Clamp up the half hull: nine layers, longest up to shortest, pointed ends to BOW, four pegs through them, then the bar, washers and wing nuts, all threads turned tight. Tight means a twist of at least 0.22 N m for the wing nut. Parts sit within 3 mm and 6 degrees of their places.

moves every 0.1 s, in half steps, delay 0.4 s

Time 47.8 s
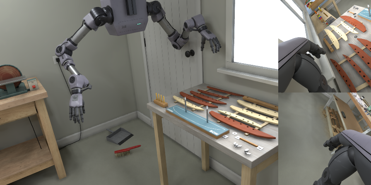C521 R396649568500600501505501400096t515488623i526605624m505606625r484606622l460602603e360565657 L609591649500600500449501586096t515512623i526395624m505394625r484394622l460398603e571587734

B504493511
B504493512
B505493513
B505493515
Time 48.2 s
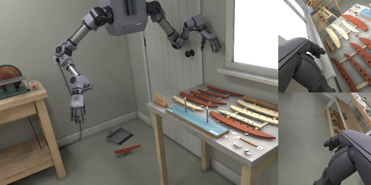C521 R398650565500600501507501400096t515488623i526605624m505606625r484606622l460602603e361565652 L609591650500600500447501585096t515512623i526395624m505394625r484394622l460398603e569587734

B506492516
B506491516
B506491516
B506491517
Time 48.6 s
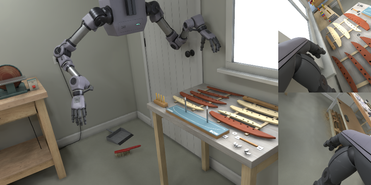C521 R402650559500600501511501401096t515488623i526605624m505606625r484606622l460602603e361565645 L609591652500600500443501583096t515512623i526395624m505394625r484394622l460398603e567587735

B506491518
B506491518
B506491518
B506491518
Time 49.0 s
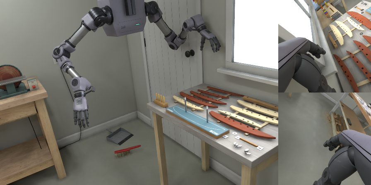C521 R407650552500600501516501401096t515488623i526605624m505606625r484606622l460602603e362565635 L610591654500600500440501580096t515512623i526395624m505394625r484394622l460398603e563587735

B506491517
B506491517
B506491516
B505491516
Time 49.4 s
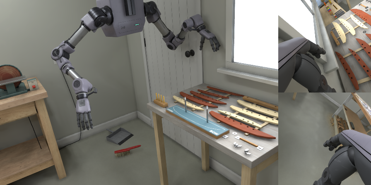C521 R413650544500600501521501402096t515488623i526605624m505606625r484606622l460602603e364565626 L610591658500600500436501576096t515512623i526395624m505394625r484394622l460398603e559587736

B505492515
B505493514
B505493513
B504494512
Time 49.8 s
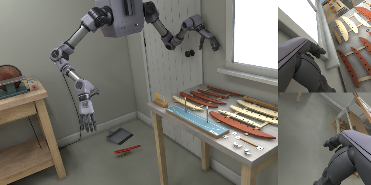C521 R419650537500600501526501403096t515488623i526605624m505606625r484606622l460602603e366565616 L610591660501600500432501573096t515512623i526395624m505394625r484394622l460398603e556587736

B503495510
B503495509
B503496508
B502497507
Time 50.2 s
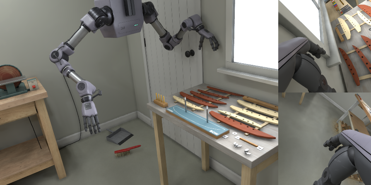C521 R424650532500600501529501404096t515488623i526605624m505606625r484606622l460602603e368565609 L610591662501600500429501571096t515512623i526395624m505394625r484394622l460398603e553587735

R501500502502500499500 B501498504
R501502504 B501498503
Ll500499499
hold
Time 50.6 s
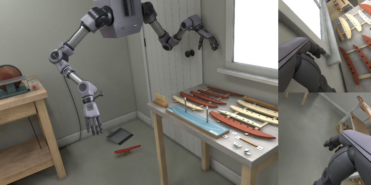C521 R427649528500600501532501405096t515488623i526605624m505606625r484606622l460602603e369565605 L610591663500600499428501570096t515512623i526395624m505394625r484394622l460398603e551587735

Ll500498499
hold
hold
L501500502500500500500l499496498
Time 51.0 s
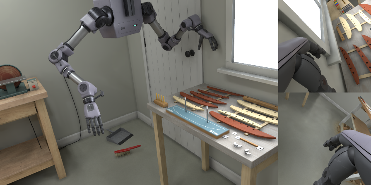C521 R428649528500600502533502405096t515488623i526605624m505606625r484606622l460602603e369564603 L609591663501600500428501569096t515512623i526395624m505394625r484394622l461400604e550587735

Ll499496497
hold
L503498500l499496497
Ll499495497
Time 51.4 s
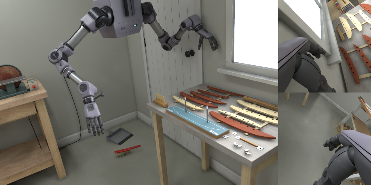C521 R428650528500600502532502405096t515488623i526605624m505606625r484606622l460602603e369564604 L609591664501600500428501570096t515512623i526395624m505394625r484394622l461400604e550587735

hold
hold
Ll499495497
Ll499495497
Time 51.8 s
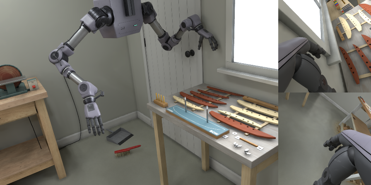C521 R428650528500600502532502405096t515488623i526605624m505606625r484606622l460602603e369564604 L609591664501600500428501570096t515512623i526395624m505394625r484394622l461399604e550587735

hold
L501500502l499495497
hold
L503498500
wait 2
B500498501
